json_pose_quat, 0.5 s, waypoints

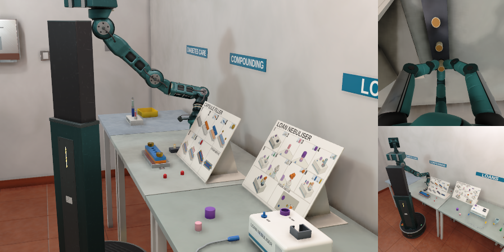R 388 -335 47, 0 0 -100, 94 34 0, 9, tips 0 -13 152, 12 7 152, -10 6 152. Base. Camera -1369 -1661 655, 76 60 -23, 62 -79 0
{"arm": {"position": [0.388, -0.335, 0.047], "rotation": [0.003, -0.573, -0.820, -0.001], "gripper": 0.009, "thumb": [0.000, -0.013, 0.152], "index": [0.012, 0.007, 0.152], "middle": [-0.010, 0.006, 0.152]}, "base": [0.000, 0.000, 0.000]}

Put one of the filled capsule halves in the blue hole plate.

{"arm": {"position": [0.345, -0.314, 0.098], "rotation": [-0.046, -0.543, -0.838, 0.012], "gripper": 0.000, "thumb": [0.000, -0.007, 0.149], "index": [0.004, 0.002, 0.147], "middle": [-0.002, 0.001, 0.147]}}
